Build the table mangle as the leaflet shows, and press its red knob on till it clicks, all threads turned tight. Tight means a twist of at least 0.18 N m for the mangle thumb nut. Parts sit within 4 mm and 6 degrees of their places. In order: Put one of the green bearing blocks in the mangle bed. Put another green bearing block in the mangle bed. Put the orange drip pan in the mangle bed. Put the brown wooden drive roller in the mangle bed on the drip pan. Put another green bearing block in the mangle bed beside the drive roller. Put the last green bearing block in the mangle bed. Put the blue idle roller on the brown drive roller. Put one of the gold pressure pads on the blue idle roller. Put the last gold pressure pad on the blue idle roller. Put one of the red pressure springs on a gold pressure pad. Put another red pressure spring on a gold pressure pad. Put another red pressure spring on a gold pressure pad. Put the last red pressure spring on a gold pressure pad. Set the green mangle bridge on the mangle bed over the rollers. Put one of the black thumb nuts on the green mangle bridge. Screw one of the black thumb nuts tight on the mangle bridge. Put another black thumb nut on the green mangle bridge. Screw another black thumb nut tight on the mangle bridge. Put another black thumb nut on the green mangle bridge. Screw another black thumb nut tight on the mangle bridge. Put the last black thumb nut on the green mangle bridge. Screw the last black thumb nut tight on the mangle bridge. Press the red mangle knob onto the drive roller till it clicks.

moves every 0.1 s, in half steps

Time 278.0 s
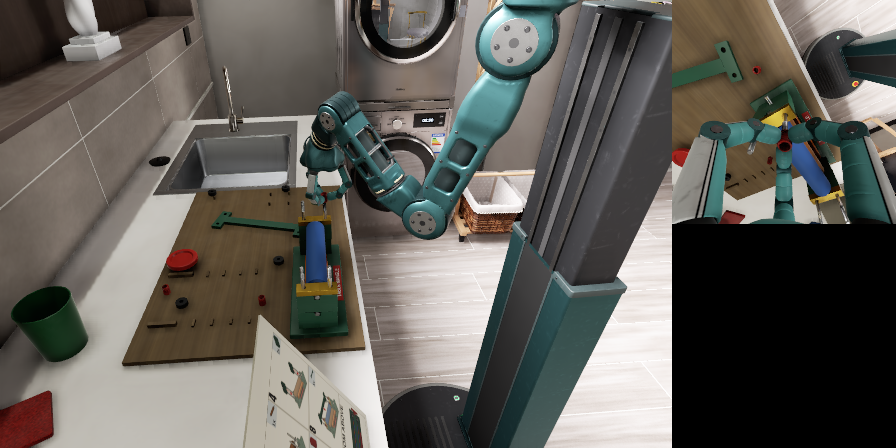C534 R490621462500600500554500416011t500487636i512507636m488507636e544607425

R500536500
R500544500
R502544499
R500536500
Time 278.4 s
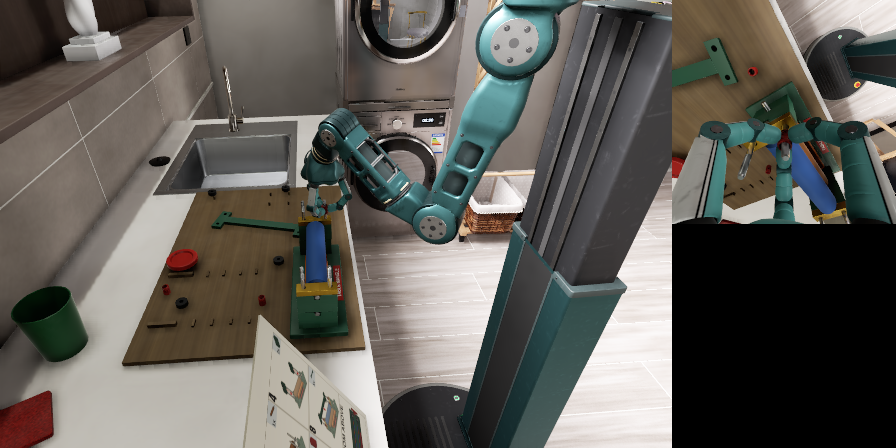C534 R490630462500600500554500416011t500487636i512507636m488507636e549608423

R500520500
hold
hold
Rt500502499i494497496m506496496
Rt500501500i498499499m502499499
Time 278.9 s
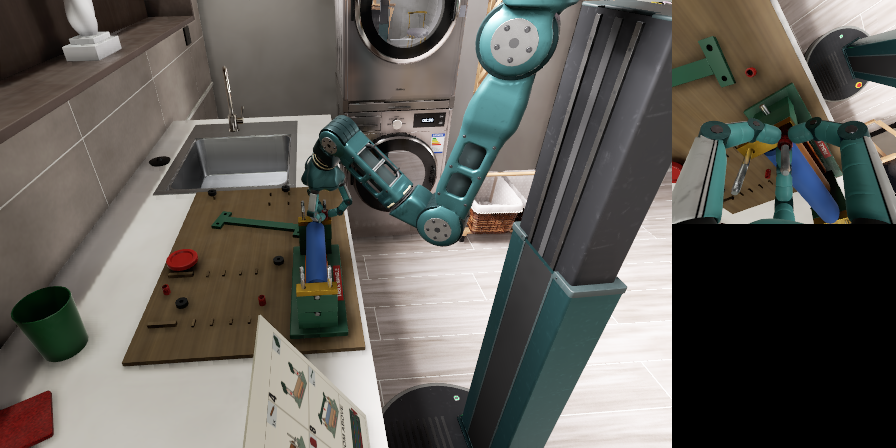C534 R490632462500600500554500416011t500487636i512507636m488507636e551608422

Rt500499500i501500500m499500500
Ri501501500m499501500
Rt500498500i502501500m498501500
Rt500497500i502501500m498501500
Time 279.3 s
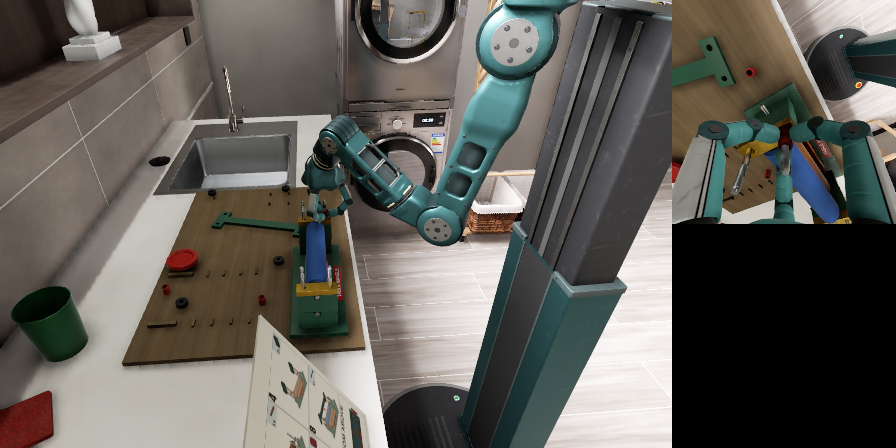C534 R490632462500600500554500416015t500485636i514508636m486508636e551608422

Rt500494500i505503500m495503500
Rt500494500
Rt500495500
hold
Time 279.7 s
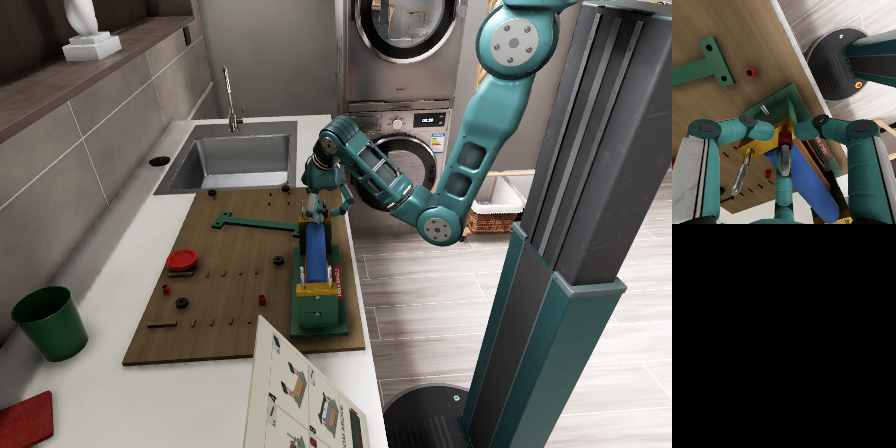C534 R490632462500600500554500416026t500478636i519511636m481511636e551608422

R500496500
R500480500
R498458501
R493434504
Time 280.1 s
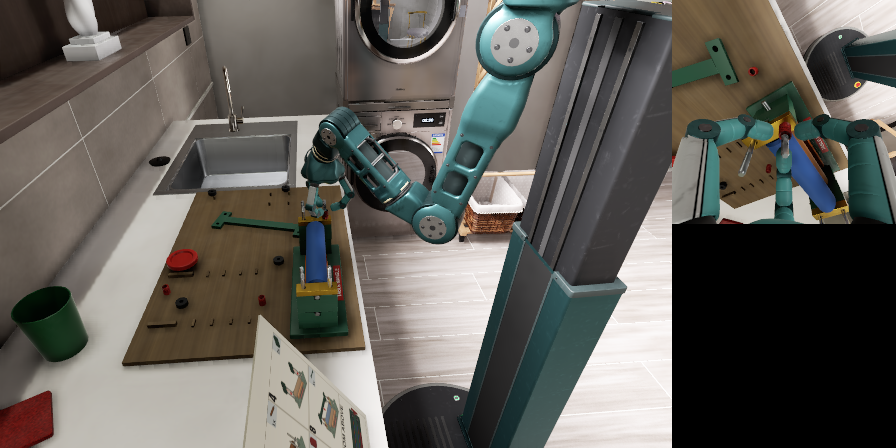C534 R490626462500600500554500416027t500478636i519511636m481511636e548608423

R483422506503498501500
R446428514508490504500
R407444519513482506500
R381462517513478506500
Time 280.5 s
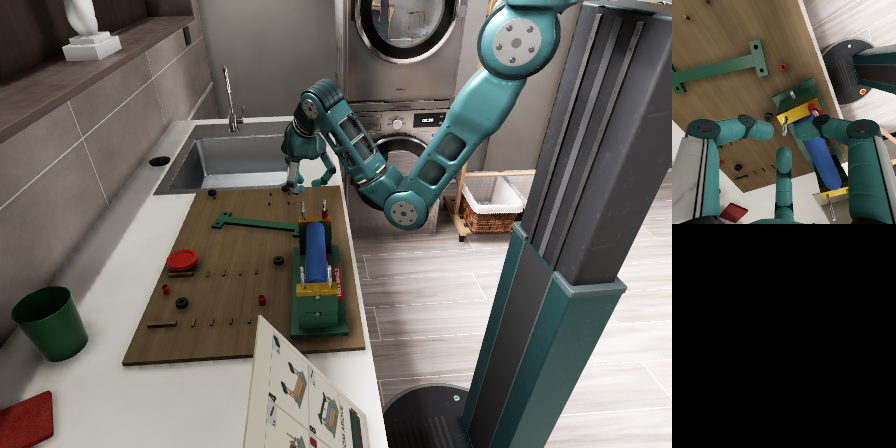C534 R476612465496600506561507421027t500478636i519511636m481511636e534603428

R372478508511478507500
R368490498511476507500
R369496487511476507500
R370500477509474508500
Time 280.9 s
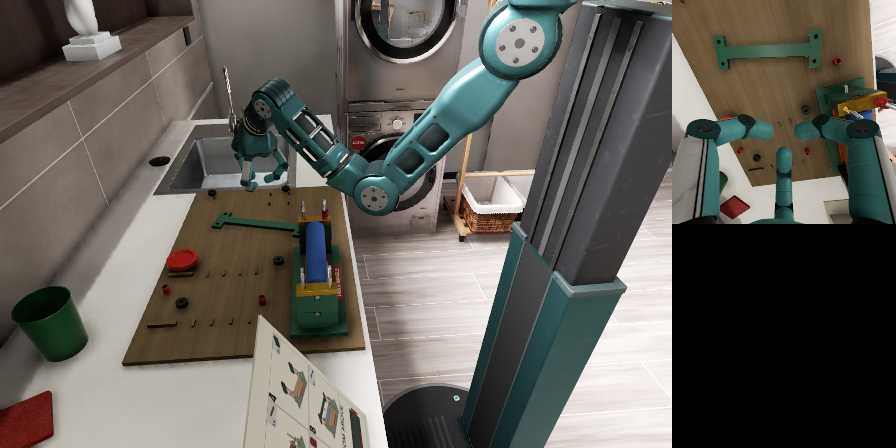C534 R448610464491599513573515434027t500478636i519511636m481511636e519595430

R372504465507474508500
R375510456505474509500
R378514446505474509500
R387520435503472509500
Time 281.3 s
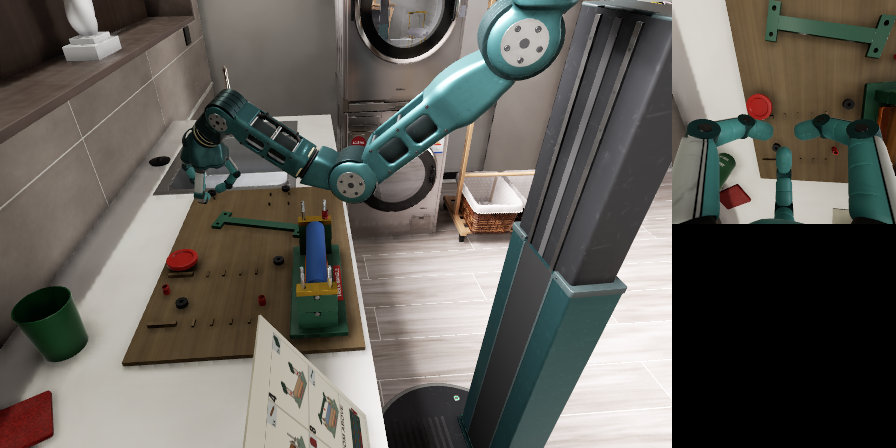C534 R422612455485598514584521450027t500478636i519511636m481511636e507586427

R394524424501472510500
R405528420501474510500
R417532418499476509500
R436534424498478507500
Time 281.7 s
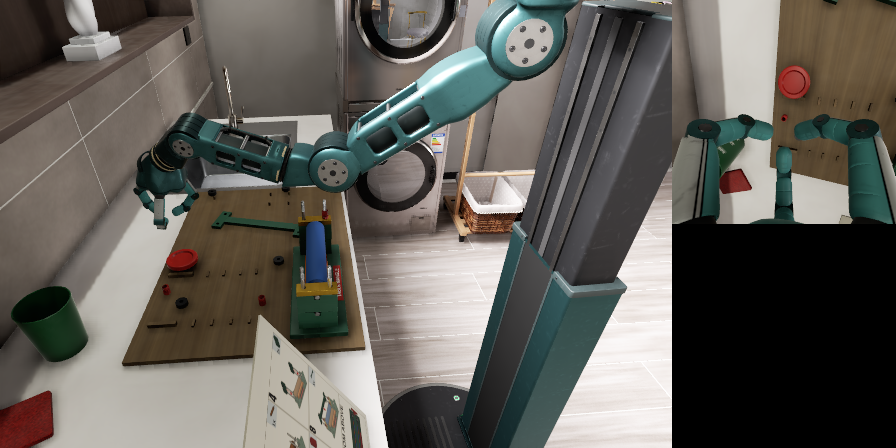C534 R402618438477597511591525466027t500478636i519511636m481511636e498576421

R455534435498482507500
R472532455497488505500
R486528471497494503500
R496516489
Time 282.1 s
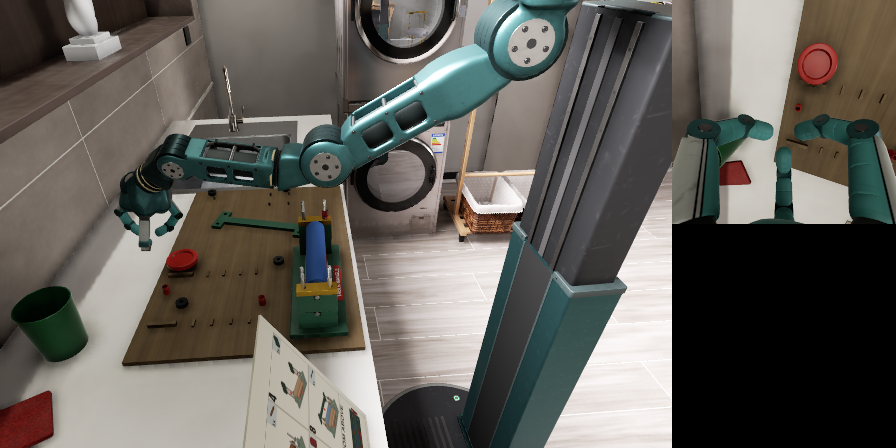C534 R397624429475596508592527473027t500478636i519511636m481511636e494572417

hold
R500502500
hold
hold
hold
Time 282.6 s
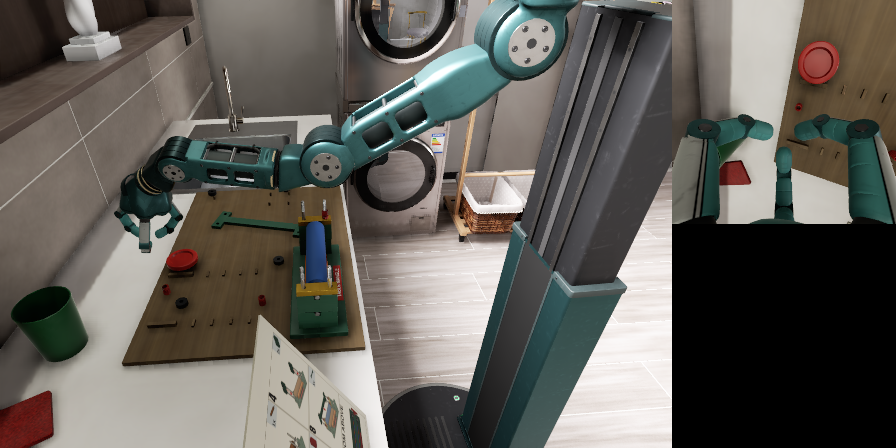C534 R397624429474596508592527472027t500478636i519511636m481511636e494572417

R500508500e502510499
R500522500e502524499
R500536500500498500500e502540499
R500548500e502546499
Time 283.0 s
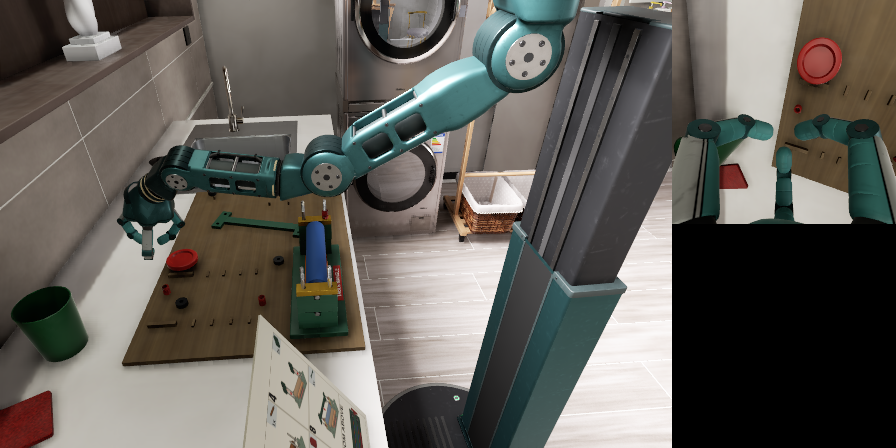C534 R397630429474596507592527473027t500478636i519511636m481511636e494576417

R500558500e500544500
R500552500e500542500
R500544500e500542500
R500538500e500542500
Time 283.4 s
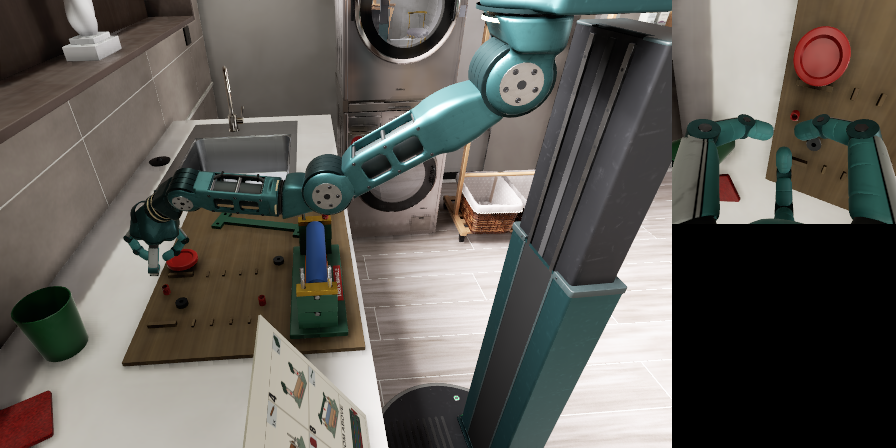C534 R397641429474596507592527473027t500478636i519511636m481511636e494586417

R500540500e500542500
R500540500e500542500
R500540500e500542500
R500534500e500542500
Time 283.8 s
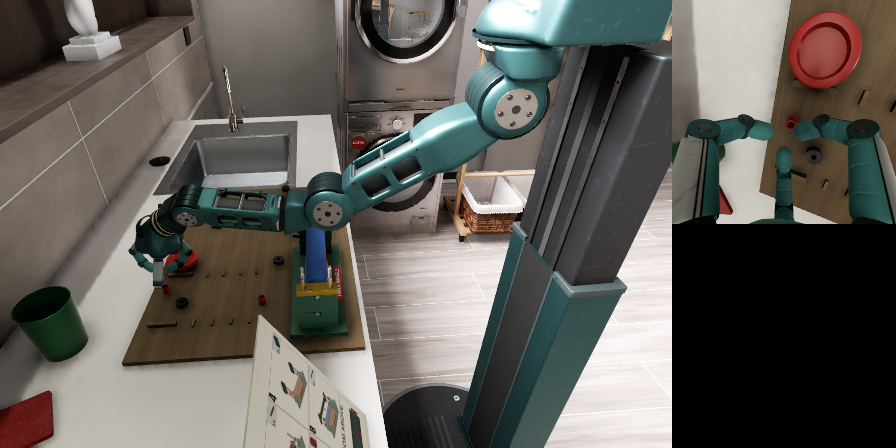C534 R397649429474596507592527473027t500478636i519511636m481511636e494595417

R500524500e500538500
hold
hold
hold
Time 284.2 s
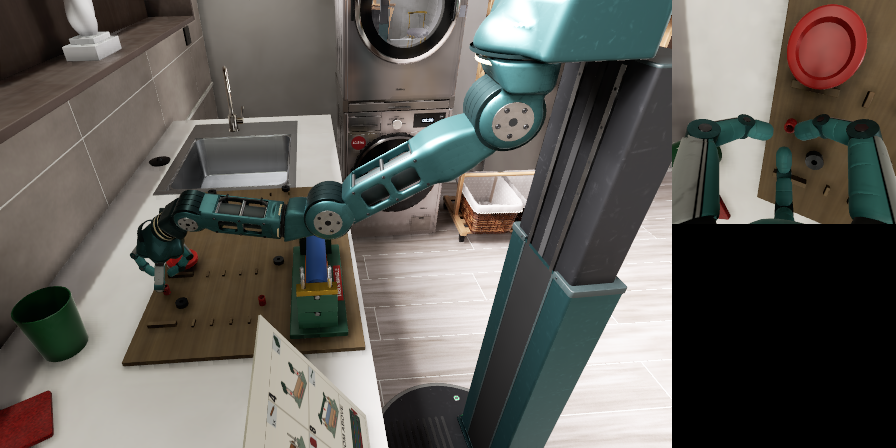C534 R397651429474596507592527473027t500478636i519511636m481511636e494600417

hold
hold
R500524500500502500500
R498546501
R498548501
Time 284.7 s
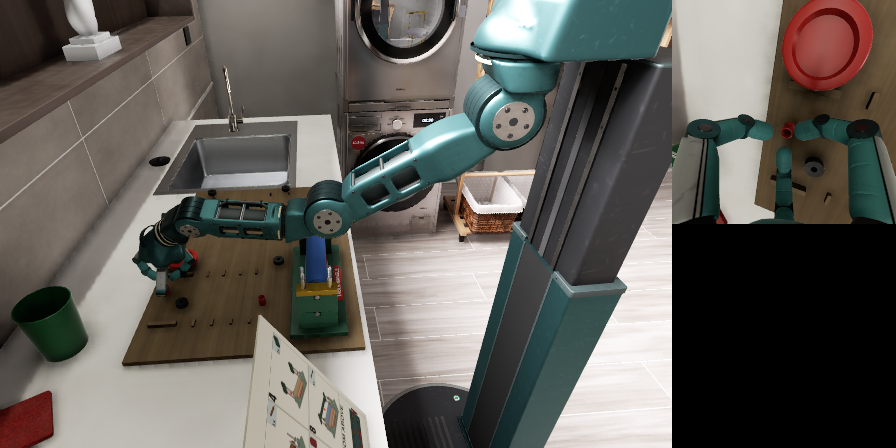C534 R397656429474596508592527472027t500478636i519511636m481511636e494599417

R500536500501500502500
R500522500
hold
hold
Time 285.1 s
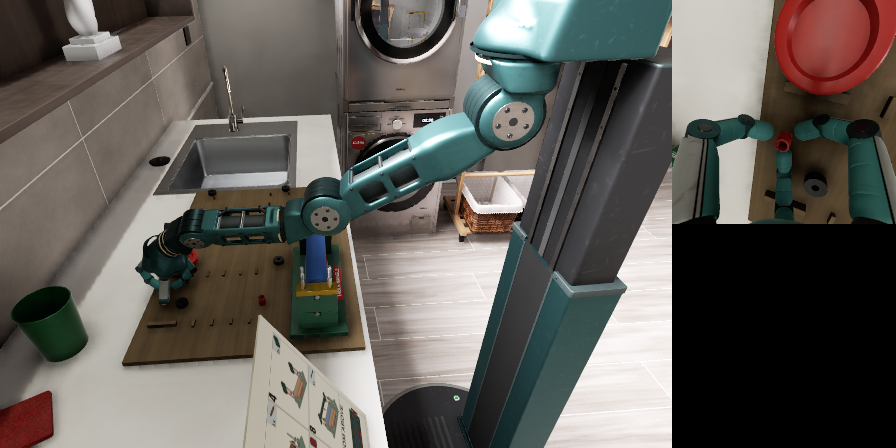C534 R397661429473596508592528472027t500478636i519511636m481511636e493597417

hold
Rt500503500i498499500m502499500
Rt500505500i496498500m504498500
Ri496498500m504498500
Rt500504500i496498500m504497500
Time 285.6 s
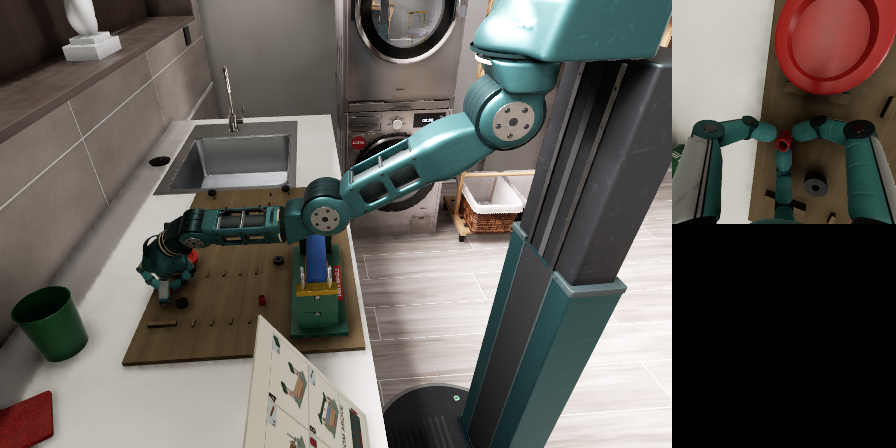C534 R397661429473596508592528473020t500482636i516509636m484509637e493597417

Rt500503501i496498500m504497500
Rt500503501i496498500m504497500
Rt500504500i496497500m505497500
Rt500501498i498499498m502499498
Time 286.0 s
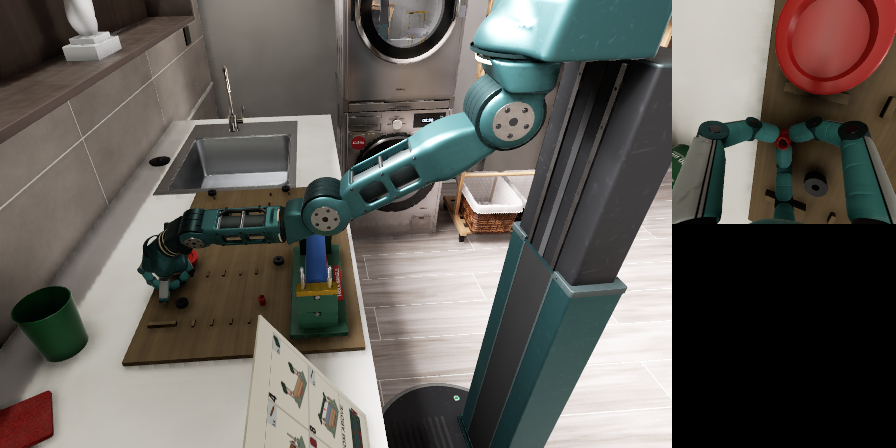C534 R397661429473596508592528473013t500485637i513507637m488507638e493597417

Rt500502497i495497496m505497496
Rt500504495i492496493m508496493
Rt500505497i493496495
Rt500504498
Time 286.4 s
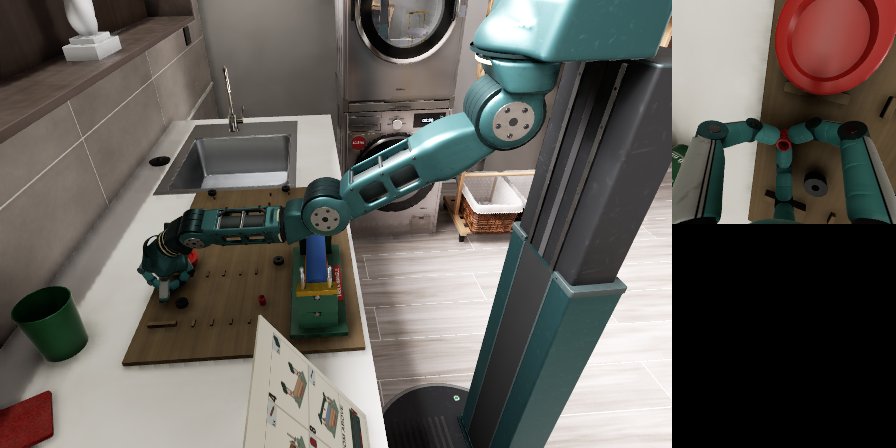C534 R397661429473596508592528473011t500486634i512507636m488507636e493597417

Rt500503499
hold
hold
R500496500
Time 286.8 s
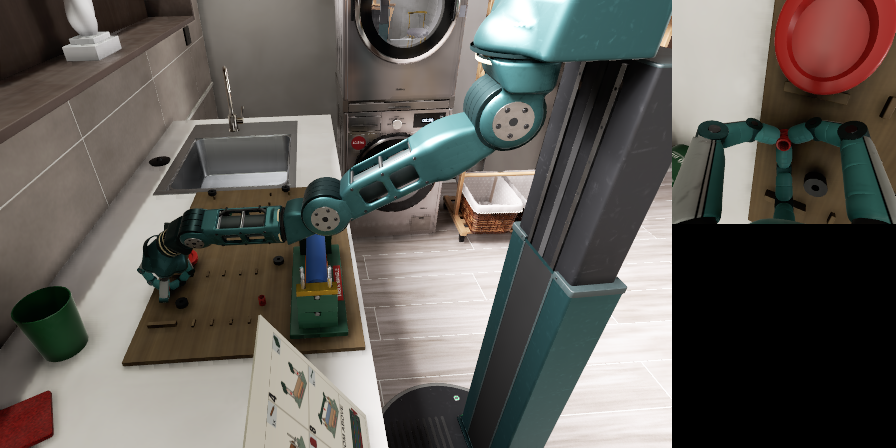C534 R397661429473596508592528473011t500486635i512507636m488507636e493597417

R500486500e500486500
R502470499e500468500
R502456499e500456500
R502446499e502458499
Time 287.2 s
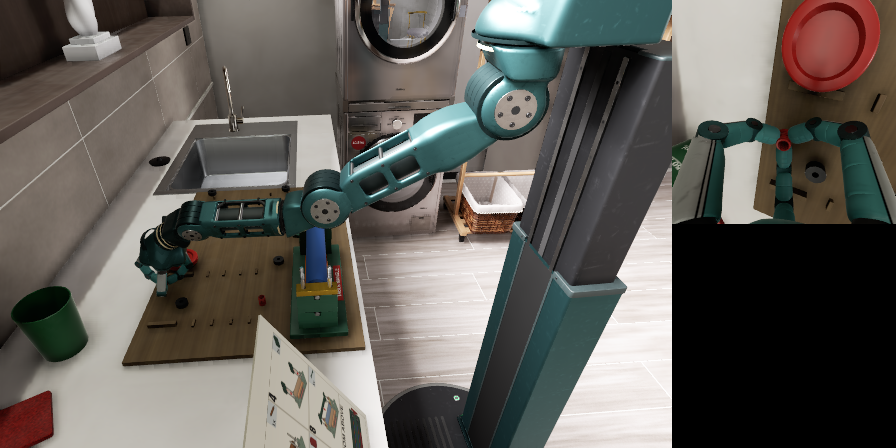C534 R397655429473596508592528473011t500486635i512507636m488507636e493592417

R500446500e502460499
R500454500e500460500
R500458500e500458500
R500458500e500458500
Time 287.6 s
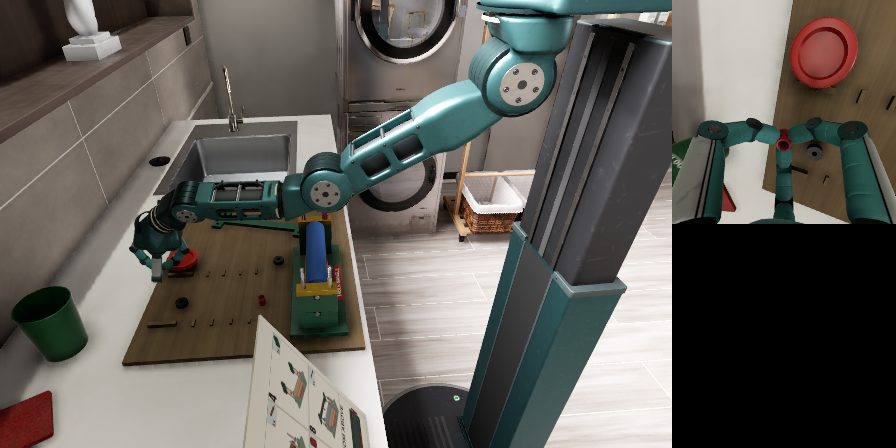C534 R397645429473596508592528473011t500486635i512507636m488507636e494583417

R500458500e500458500
R500460500e500458500
R500462500e500458500
R500468500e498456501
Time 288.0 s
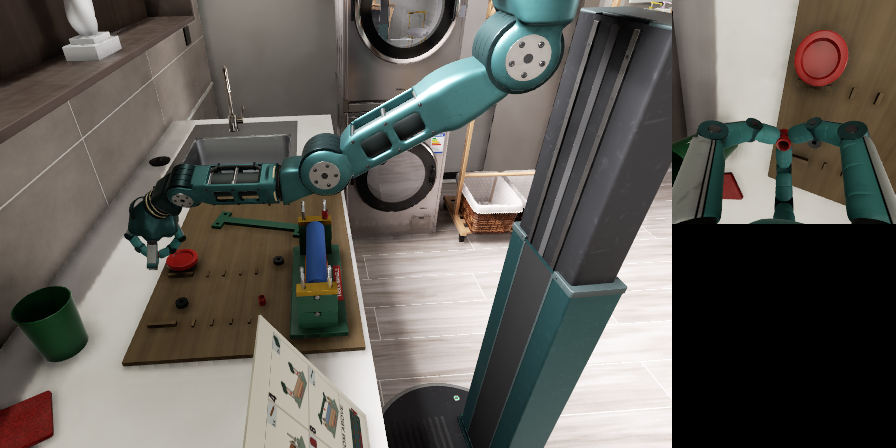C534 R397636429473596508592528473011t500486635i512507636m488507636e494574417

R500482500e497466499
hold
hold
hold
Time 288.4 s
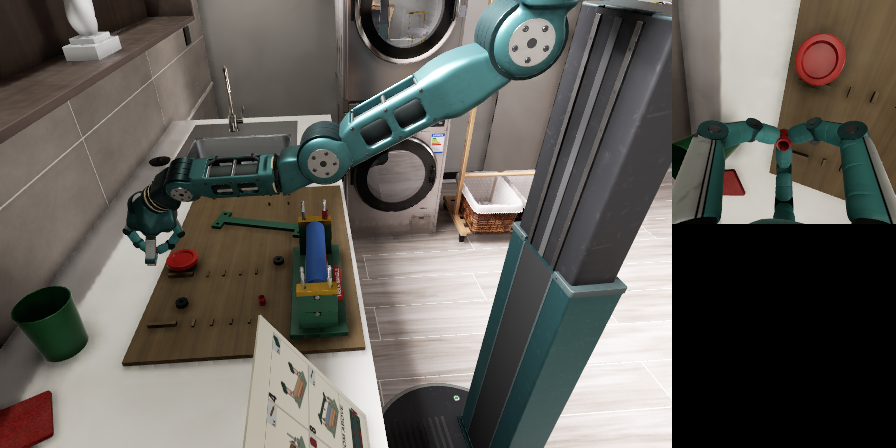C534 R397634429473596508592528473011t500486635i512507636m488507636e493570417

hold
R506488492501502497500
R513476483503502497500
R530466471503502495500
